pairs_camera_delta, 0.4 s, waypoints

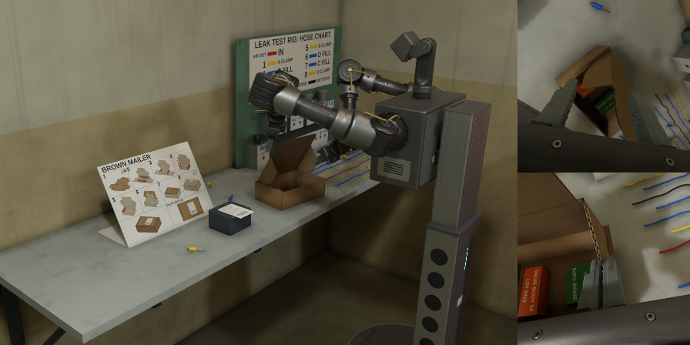R 248 -51 2390, -53 36 77, 75 -22 62, 2. L 41 -114 2183, -18 70 69, 11 -68 72, 60. Base. Camera 1721, 1 -94 -34

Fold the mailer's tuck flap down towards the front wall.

R: position x=+0 y=+0 z=+1 rotation rx=+0.2 ry=-0.1 rz=+0.4 grip=-2 | L: position x=+5 y=-69 z=+49 rotation rx=+2.0 ry=-14.2 rz=-29.0 grip=+8 | base forward=+0 left=+0 turn_left=+0.0
